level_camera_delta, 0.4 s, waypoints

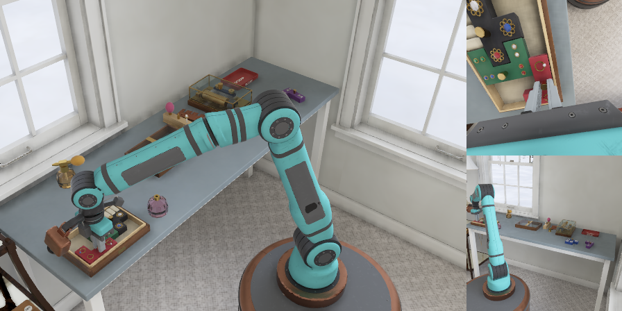R -378 1137 1022, 0 100 1, 79 1 -61, 13. Base. Camera 1956, 1 61 79, 100 -2 0

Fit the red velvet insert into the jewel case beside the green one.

R500508500500500500487 B500500500
